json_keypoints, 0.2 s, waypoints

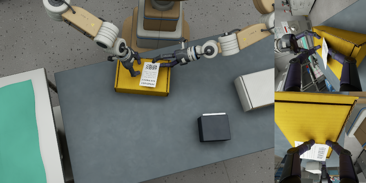R 403 -101 94, 2 38 -92, -100 3 -1, 30, tips 0 -23 146, 0 23 147. L 390 -18 125, 14 -87 -48, 1 48 -88, 34, tips 0 28 145, 0 -23 147. Base. Camera 807 -81 1280, -24 -2 -97, -6 100 0
{"right": {"points": [401.0, -147.2, 204.7, 428.2, -102.0, 94.1, 378.4, -100.7, 93.6], "thumb": [0.0, -23.4, 146.2], "index": [0.0, 23.0, 147.3]}, "left": {"points": [374.0, 85.7, 182.7, 390.6, -5.3, 101.6, 389.8, -31.6, 149.2], "thumb": [0.0, 28.3, 145.0], "index": [0.0, -22.7, 146.5]}, "base": [0.0, 0.0, 0.000]}

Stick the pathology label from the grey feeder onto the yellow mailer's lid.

{"right": {"points": [402.3, -146.2, 206.6, 430.5, -101.7, 95.5, 376.3, -100.2, 95.6], "thumb": [0.0, -29.4, 148.1], "index": [0.0, 21.6, 147.2]}, "left": {"points": [375.4, 98.4, 188.0, 391.8, 7.7, 107.1, 391.2, -17.4, 150.7], "thumb": [0.0, 23.3, 145.0], "index": [0.0, -23.4, 145.9]}}
